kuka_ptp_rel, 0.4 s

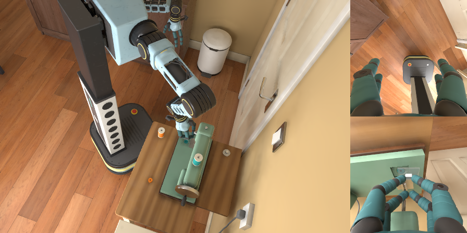R joints -1 96 -81 131 -6 -54 61, 162 -439 95, 23 -34 -91, 84 55 1, 10, tips 18 -13 131, 19 13 131, -19 8 129, -19 -8 129. L joints 23 21 -40 94 31 -97 129, 437 136 120, 0 0 -100, 0 -100 0, 112, tips 19 66 131, 19 -66 131, -19 -66 131, -19 66 131. Torso joints 791. Base. Camera -312 -855 1308, 33 38 -86, 83 -54 8

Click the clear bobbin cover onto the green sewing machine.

R: PTP_REL {A1 -0.78, A2 0.79, A3 -0.82, A4 -2.05, A5 -3.49, A6 3.13, A7 0.42}
R: GRIP(0.0)
